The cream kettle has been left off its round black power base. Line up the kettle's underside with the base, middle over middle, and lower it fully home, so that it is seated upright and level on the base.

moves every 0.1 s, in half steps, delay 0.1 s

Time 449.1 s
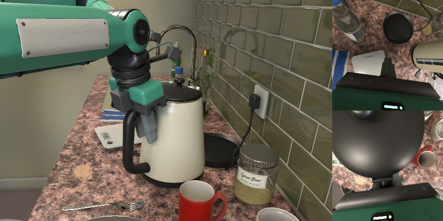C522 R495568380519597516566500425022e431510295 L490567447547587485504481402000e423506539

R556484575e568502572 L454478530
R557484576e566500575 L468484519
R557484576e562502577 L483490509
R557484576e556506578 L491496506
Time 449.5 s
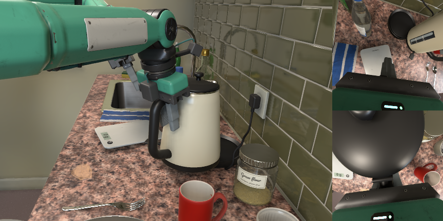C522 R508568395518597516566500425022e444511311 L483564451547587485504481402000e420504544

R556484575e554504581
R554484571
R545484562
R537482551
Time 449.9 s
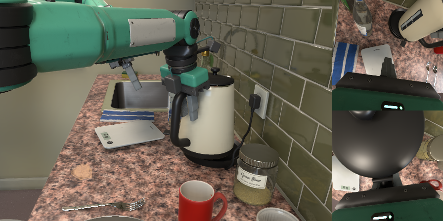C522 R519568410519597516566500425022e453511326 L483564452546587486504482402000e420504544

R525482537
R517484523
R506484512
hold
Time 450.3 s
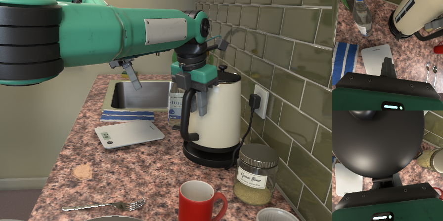C522 R524568416519597516566500425022e456512333 L483564452546587485504482402000e420504544

R496482502
hold
hold
hold
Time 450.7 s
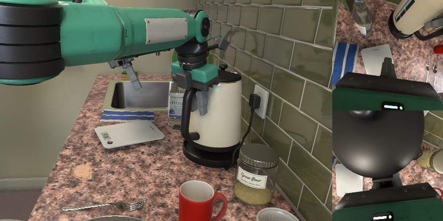C522 R524568416519597516566500425022e456511333 L483564452546587485504482402000e420504544

L494496501
L493494502
L493494502
L493496502
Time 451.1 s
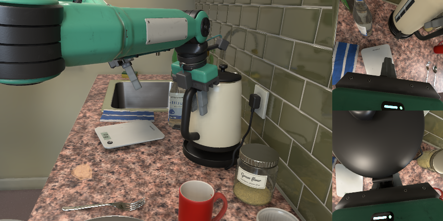C522 R524568416519597516566500425022e456511333 L483563452546587486504482402000e420503544

hold
hold
R500494500
R500502500
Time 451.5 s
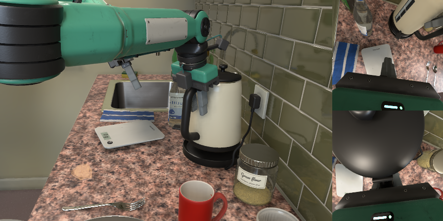C522 R524568416519597516566500425022e456512333 L483563452546587485504482402000e420503544

R498508499
R497506500
R497504500
R497502500
